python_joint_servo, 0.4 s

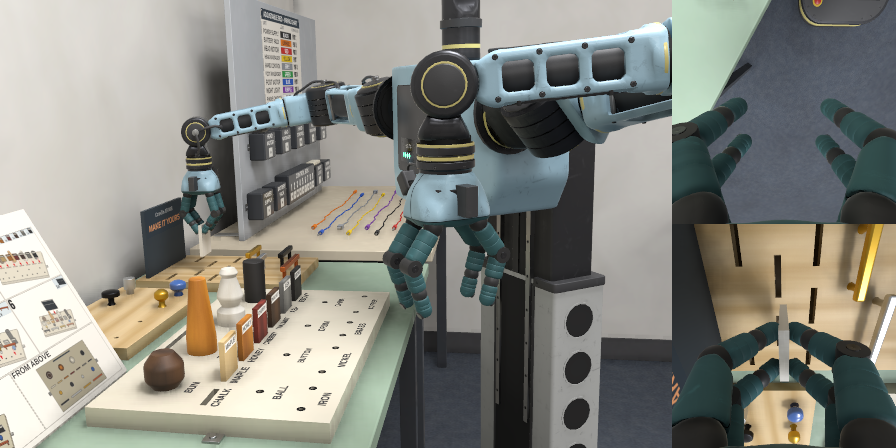R joints 72 96 -83 80 -87 80 20, 352 -622 925, -1 -1 -100, -82 58 0, 1, tips 19 -9 130, 19 9 131, -19 9 130, -19 -9 130. L joints 49 108 -44 137 -77 85 -147, 303 360 1013, 0 0 -100, -100 0 0, 60, tips 18 38 131, 19 -38 131, -19 -38 131, -19 38 131. Torso joints 704. Base. Camera 688 984 1238, -38 -91 -19, -92 39 -4
right.servo_j([1.262, 1.674, -1.442, 1.403, -1.518, 1.402, 0.341])
right.gripper.move(0.001)
right.move_thumb(0.019, -0.009, 0.130)
right.move_index(0.019, 0.009, 0.131)
right.move_middle(-0.019, 0.009, 0.130)
right.move_ring(-0.019, -0.009, 0.130)
left.servo_j([0.847, 1.894, -0.769, 2.387, -1.347, 1.489, -2.565])
left.gripper.move(0.060)
left.move_thumb(0.018, 0.038, 0.131)
left.move_index(0.019, -0.038, 0.131)
left.move_middle(-0.019, -0.038, 0.131)
left.move_ring(-0.019, 0.038, 0.131)
torso.move(0.704)
base.move(0.000, 0.000, 0.000)

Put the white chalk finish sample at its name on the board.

right.servo_j([1.280, 1.579, -1.346, 1.647, -1.575, 1.511, 0.681])
right.gripper.move(0.000)
right.move_thumb(0.019, 0.014, 0.117)
right.move_index(0.019, -0.026, 0.106)
right.move_middle(-0.019, -0.024, 0.107)
right.move_ring(-0.019, 0.025, 0.107)
left.servo_j([0.847, 1.894, -0.770, 2.387, -1.347, 1.488, -2.566])
left.move_index(0.019, -0.039, 0.131)
